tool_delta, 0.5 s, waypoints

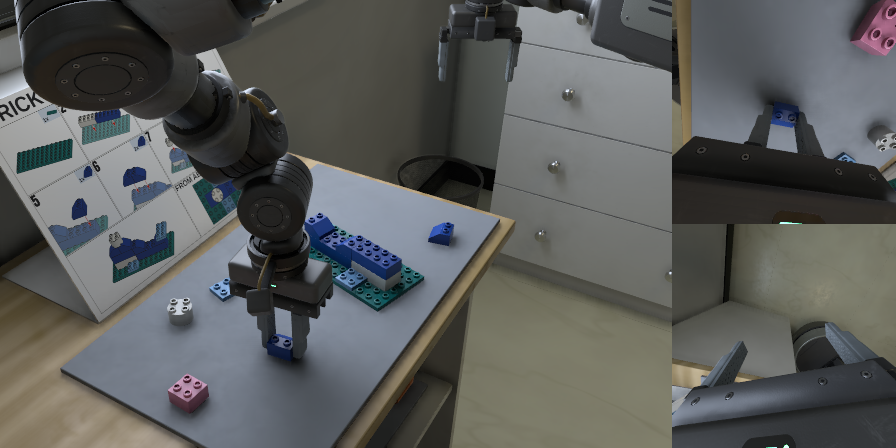R 255 512 1234, 0 100 0, 100 0 -2, 110. L -63 611 641, 0 100 0, -92 0 39, 31. Base. Camera 637, 0 56 83, 100 0 0

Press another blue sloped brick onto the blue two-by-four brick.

R500500499500500500500 L467487436500500572469 B500500500
